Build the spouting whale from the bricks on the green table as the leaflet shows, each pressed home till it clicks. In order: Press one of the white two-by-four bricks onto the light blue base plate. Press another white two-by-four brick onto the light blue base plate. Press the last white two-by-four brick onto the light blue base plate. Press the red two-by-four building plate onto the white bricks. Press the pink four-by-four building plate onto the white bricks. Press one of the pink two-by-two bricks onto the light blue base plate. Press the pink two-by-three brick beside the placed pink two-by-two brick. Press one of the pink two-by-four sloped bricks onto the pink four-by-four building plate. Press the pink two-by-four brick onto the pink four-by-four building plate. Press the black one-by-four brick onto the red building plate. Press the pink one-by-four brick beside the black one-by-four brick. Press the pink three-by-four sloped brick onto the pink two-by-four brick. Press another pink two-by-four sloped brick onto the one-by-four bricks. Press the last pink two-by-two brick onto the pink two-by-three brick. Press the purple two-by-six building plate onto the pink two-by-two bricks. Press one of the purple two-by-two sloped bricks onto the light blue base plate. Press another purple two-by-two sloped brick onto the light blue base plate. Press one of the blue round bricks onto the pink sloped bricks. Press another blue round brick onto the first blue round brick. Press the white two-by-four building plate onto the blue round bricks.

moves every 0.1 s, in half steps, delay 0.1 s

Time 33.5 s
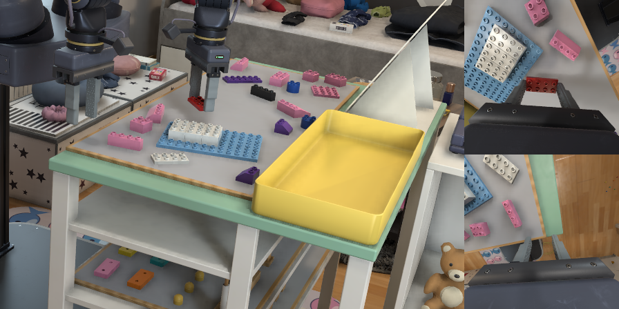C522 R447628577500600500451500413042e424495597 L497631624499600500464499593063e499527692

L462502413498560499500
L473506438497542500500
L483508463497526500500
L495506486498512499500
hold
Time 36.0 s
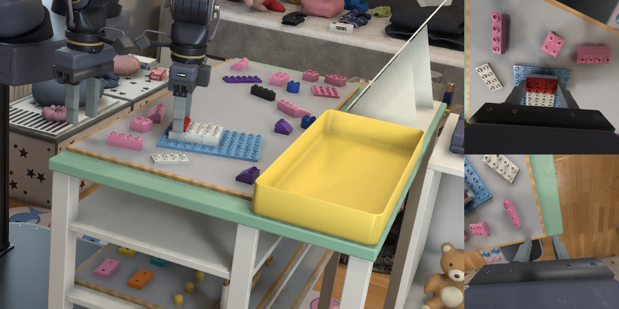C522 R446628577500600500451500413042e424495596 L490635603500600500512500599063e496540676

hold
hold
hold
L498502503500500500514
L498502503500500500507
hold
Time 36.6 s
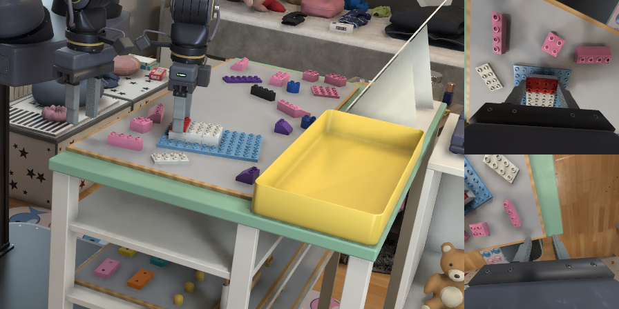C522 R447628577500600500451500413042e424495597 L490635603500600500512500599063e496539676

L499502504
hold
hold
L500498503
L500490503
L499480504
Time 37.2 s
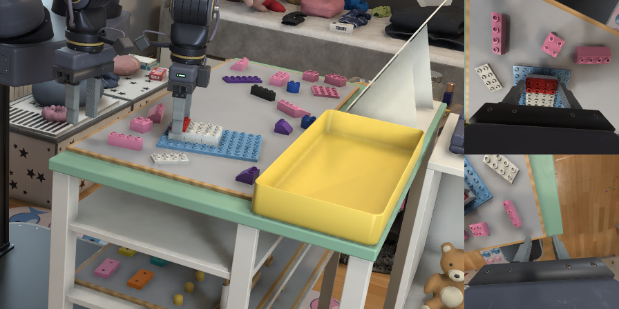C522 R447628577500600500451500413042e424495597 L490635603500600500512500599070e496539676

L503476510500498500500
L510478517500494500504
L526486536500484500500
L542496558500474500500
L561502579500464500500
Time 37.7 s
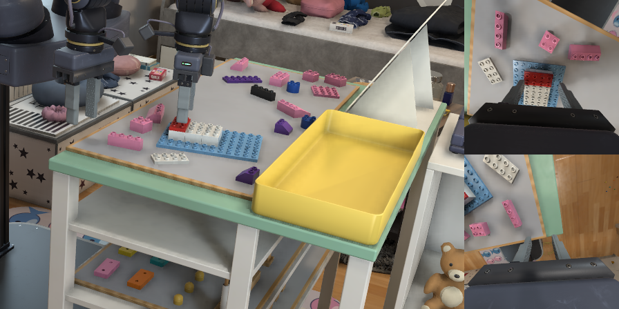C522 R446628577500600500451500413042e424495597 L492630606500600500507500600070e497535680

L575502597500456500500
L583502607500452500500
L583504607500452500500
L583504607500452500500
L583504607500452500500e514496555
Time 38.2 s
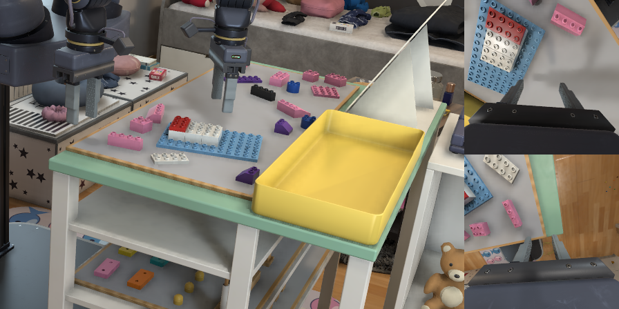C522 R447628577500600500451500413042e424495597 L511630630500600500469500595074e503529699

L585504611500450500500
L581504606500450500500
L583504607500450500500
L583506607500452500500
L584506608500452500500
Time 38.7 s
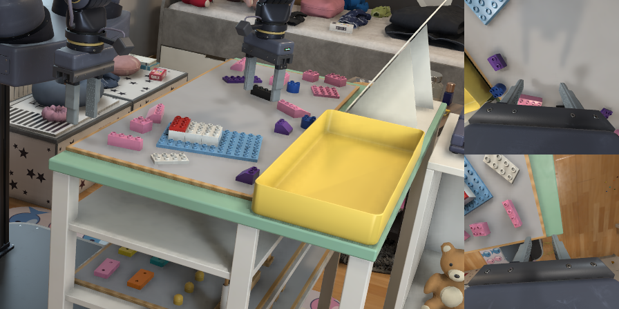C522 R447628577500600500451500413042e424495596 L533631657500600500431500572074e506527719

L584506608500450500500
L584504608500450500500
L584504608500450500500
L583504607500452500500
L581506603501454498500
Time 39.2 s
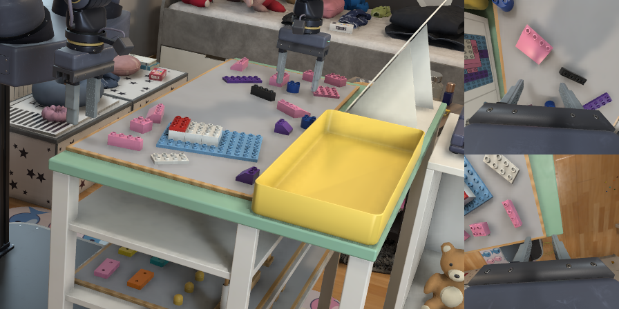C522 R447628577500600500451500413042e424495596 L555631685500600500406500535074e508530732

L572504592501458498500
L561502576500464500500
L544502559500474500500
L526504536500484500500e505510496
L513502517
